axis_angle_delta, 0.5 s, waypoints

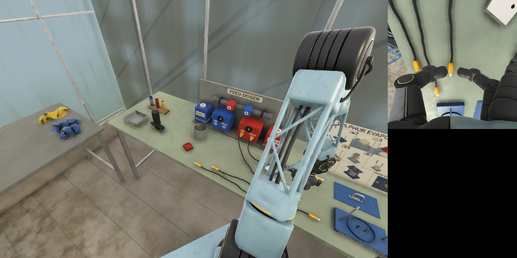R 220 -475 900, 1 -3 -100, 50 -87 3, 20, tips 0 -23 158, 30 125 157, 0 20 160, -30 125 157. Base. Head -23 41. Camera 17 169 1704, 70 -30 -65, -39 -92 0

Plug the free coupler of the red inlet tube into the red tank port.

position: 0.3 0.4 -4.7; rotation: -0.29 -0.50 0.82 0.8; gripper: 2.0; thumb: 0.0 0.0 0.0; index: 0.0 0.0 0.0; middle: 0.0 0.0 0.0; ring: 0.0 0.0 0.0
